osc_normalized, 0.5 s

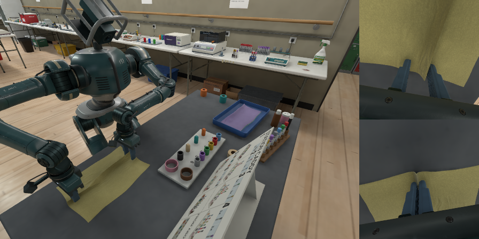R 435 -391 749, 0 0 -100, -99 -16 0, 2. L 405 -138 753, 0 0 -100, -99 -15 0, 31. Base. Camera 963 -430 1333, -56 63 -55, 74 67 1

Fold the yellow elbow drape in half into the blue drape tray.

[0.000, 0.000, 0.000, 0.000, 0.000, 0.000, 0.96, 0.005, -0.001, -0.017, 0.000, 0.000, 0.000, 0.49, 0.000, 0.000, 0.000]
